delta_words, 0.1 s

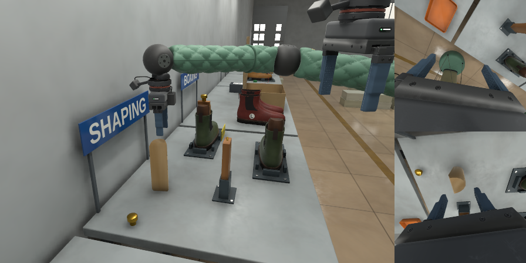R -110 281 774, 1 100 -1, 8 0 100, 64. L 259 101 449, 0 100 0, -11 0 99, 110. Camera 502, 0 35 94, 100 0 0

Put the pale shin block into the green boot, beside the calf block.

R left 13 down 9 near 2 tipaway 0 L right 0
